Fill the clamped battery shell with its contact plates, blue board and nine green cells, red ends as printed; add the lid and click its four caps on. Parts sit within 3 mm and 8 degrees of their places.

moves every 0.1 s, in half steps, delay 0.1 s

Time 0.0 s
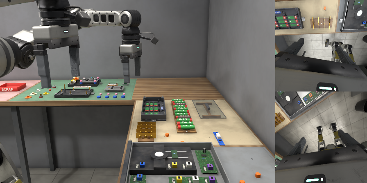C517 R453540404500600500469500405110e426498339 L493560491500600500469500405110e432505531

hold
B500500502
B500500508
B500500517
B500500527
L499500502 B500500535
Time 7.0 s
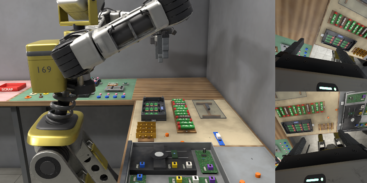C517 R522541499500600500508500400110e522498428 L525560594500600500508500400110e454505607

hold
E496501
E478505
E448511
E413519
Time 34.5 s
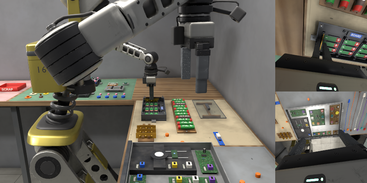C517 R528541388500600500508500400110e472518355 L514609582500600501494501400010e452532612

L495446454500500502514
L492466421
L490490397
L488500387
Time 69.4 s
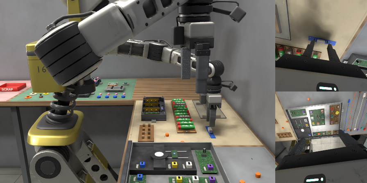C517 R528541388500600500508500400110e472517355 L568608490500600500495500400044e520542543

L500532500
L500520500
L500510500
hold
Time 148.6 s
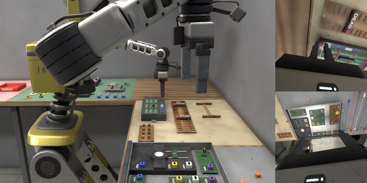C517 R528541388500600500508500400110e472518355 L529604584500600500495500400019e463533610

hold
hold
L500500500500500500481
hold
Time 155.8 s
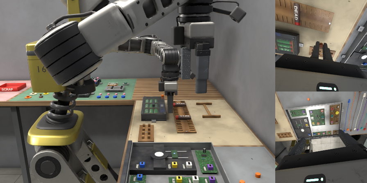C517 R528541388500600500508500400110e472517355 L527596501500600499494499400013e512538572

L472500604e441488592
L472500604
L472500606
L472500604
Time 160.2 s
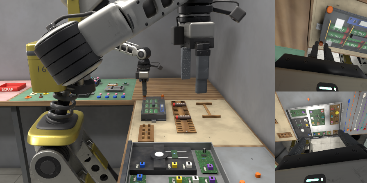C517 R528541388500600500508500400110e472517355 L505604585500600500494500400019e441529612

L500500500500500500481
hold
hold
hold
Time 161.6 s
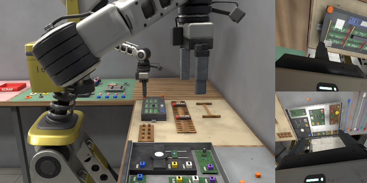C517 R528541387500600500508500400110e472517355 L505605586501600501494501400000e441529612

R533528517500502500460 L500500500
R552548526500504500460 L500466502498498502500
R566564531500504500500 L502426504500496500540e482496499
R574576534500504500500 L505406512500492498540e480498501
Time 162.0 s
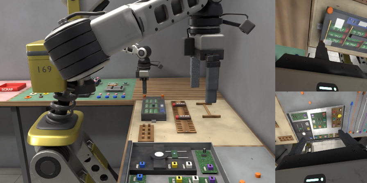C517 R538550392500600500505500400084e478515357 L505598586500600500496500400015e439529612

R578578534500506500460 L506408523500490500540e486498501
R578578534500506498460 L508418529500488500520e494498502
R578578534500506498500 L506432529500486500500
R578578534500506498500 L504454522500488500500
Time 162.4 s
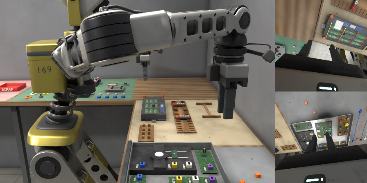C517 R554567399499600500501500400030e492513364 L507580591500600500504500400060e437529611

R578578536500504498500e571500547 L503472514
R578578536500504498500 L504488506500498500500
R578578534500506498500 L502496502500498500500
R578578534500506498500
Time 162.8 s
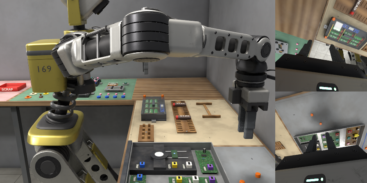C517 R570583407499600500497500400030e507515375 L507576593500600500508500400060e437528611

R574578534500504498500
R556582526500504498500
R535582515
R518564505
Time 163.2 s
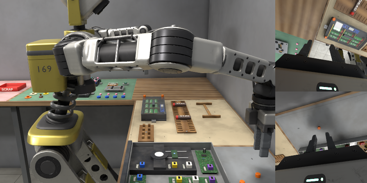C517 R581598412499600500495499400030e517521385 L507576593500600500508500400060e437528611

R508540503
R502518502
hold
hold
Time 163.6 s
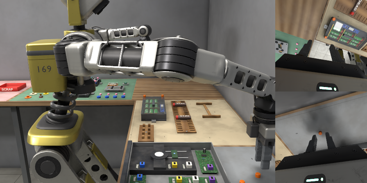C517 R583606412500600500495500400030e519527388 L507576593500600500508500400060e437528611

R500500498
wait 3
R496510504
R493524508
R493536508
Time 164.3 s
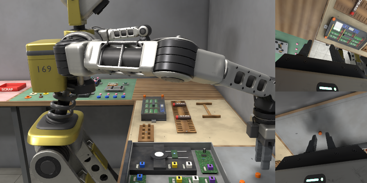C517 R582607413500600500495500400030e519528388 L507576593500600500508500400060e437528611

R496540504
R498534502
R500524500e505506508
R502512500
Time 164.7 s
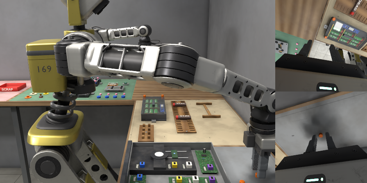C517 R581615413500600500495500400030e520531390 L507576593500600500508500400060e437528611

hold
hold
R498500500502500500470
hold
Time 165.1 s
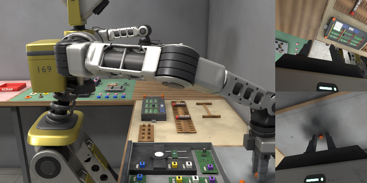C517 R582616413500600500495500400030e520531390 L507576593500600500508500400060e437529611

R500500500500500500500
hold
R500496500
R500482500
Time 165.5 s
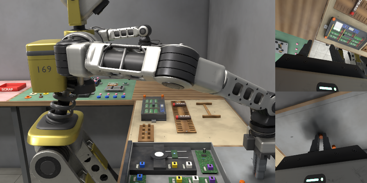C517 R582616413500600500495500400013e520531390 L507576593500600500508500400060e437529611

R500462500
R500432500
R498412506
R483426535
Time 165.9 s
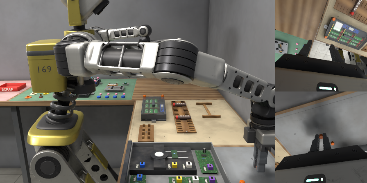C517 R582605413500600500495500400013e518524387 L507576593500600500508500400060e437528611

R465454566
R455480587
R453492595e508476521
R451500597
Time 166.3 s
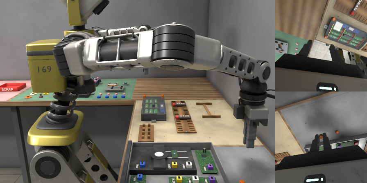C517 R574596428500600500495500400013e518518389 L507576593500600500508500400060e437529611

R451500597
R451500597
R453498597
R453498595
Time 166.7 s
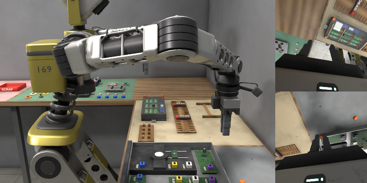C517 R565596446500600500495500400013e521516394 L507576593500600500508500400060e438529611

R451500595e520488558
R451500597
R451500597
R451500597
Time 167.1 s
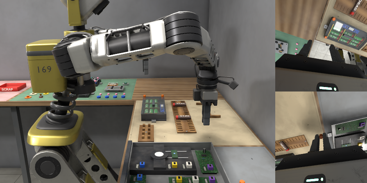C517 R555596466500600500495500400013e525514406 L507576593500600500508500400060e438529611

R451500595
R453498595
R453498597e504496583
R453500597
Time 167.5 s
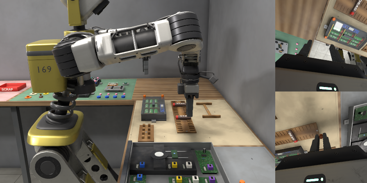C517 R544596487500600500495500400013e528514421 L507576593500600500508500400060e438529611

R453498595
R451498595
R451500593
R455502587
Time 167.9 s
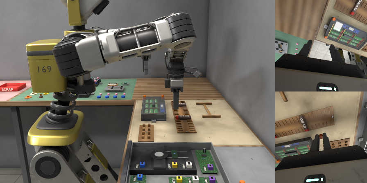C517 R533595510500600500495500400013e526516445 L507576593500600500508500400060e438528611

R462506575
R476514548
R490520521
R500514504
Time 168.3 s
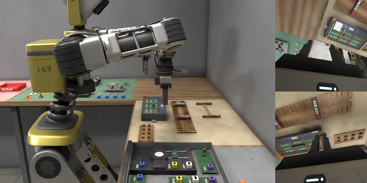C517 R526597523500600500495500400013e523518454 L507576593500600500508500400060e438528611

R500506500
hold
R500500500
hold
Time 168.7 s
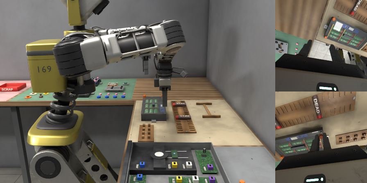C517 R526599523500600500495500400013e523519455 L507576593500600500508500400060e437528611

hold
R500512500
R498524500
R498530500
R500526500
R500522500
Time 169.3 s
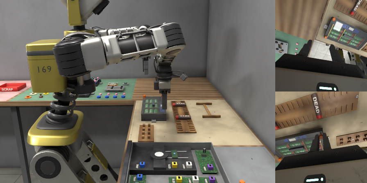C517 R525604523500600500495500400013e523523456 L507576593500600500508500400060e437528611

R500518500
hold
hold
R500500500
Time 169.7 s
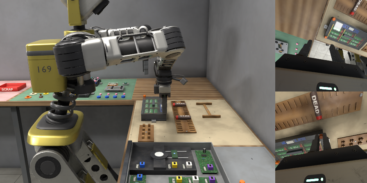C517 R526607523500600500495500400013e523524456 L507576593500600500508500400060e437528611

hold
R500500500500500500510
R500500500500500500506
hold
hold
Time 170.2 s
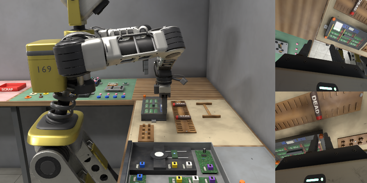C517 R526607523500600500495500400019e523524456 L507576593500600500508500400060e437528611

hold
R500494500
R500488500
R500486500
R500490500
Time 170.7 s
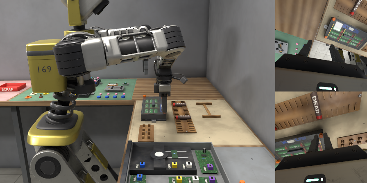C517 R525605523500600500495500400019e523523456 L507576593500600500508500400060e437528611

R500494500
hold
hold
R500500500500500500481
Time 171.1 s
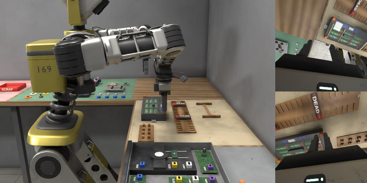C517 R525604523500600500495500400019e523522456 L507576593500600500508500400060e437528611

hold
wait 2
R500502500
R500512500
R500522500
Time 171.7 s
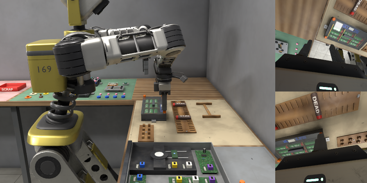C517 R525604523500600500495500400000e523522456 L507576593500600500508500400060e437528611

R500524500
R500532498
R500532500
hold
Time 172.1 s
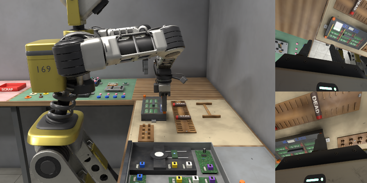C517 R525605523501600501494501400000e523523456 L507576593500600500508500400060e437528611

hold
R500514498e498498506
R502494496e500488496
R507464481e506470478
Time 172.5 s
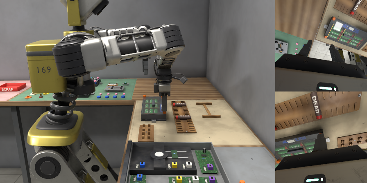C517 R525605523500600500495500400000e523523456 L507577593500600500508500400060e437529611

R515440459500500500530e512454453
R523454430
R533482410
R538498399
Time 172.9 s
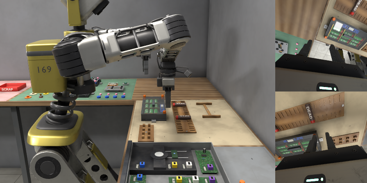C517 R530596510500600500495500400030e526515442 L507576593500600500508500400060e437529611

R538500397
R536500396
R536500396
R536500396
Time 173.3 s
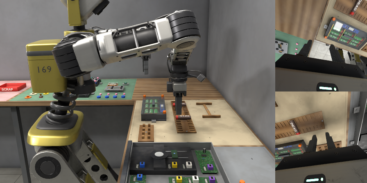C517 R538596488500600500495500400030e528513422 L507576593500600500508500400060e437529611

R538500397e486492415
R538500399e480494414
R536500398e476498418
R536502396e474502424
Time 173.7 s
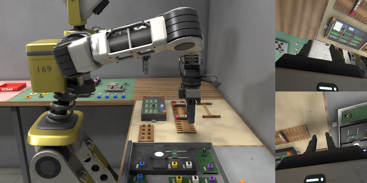C517 R545596468500600500495500400030e525512407 L507576593500600500508500400060e437528611

R538500397
R538500399
R538500399
R538500397
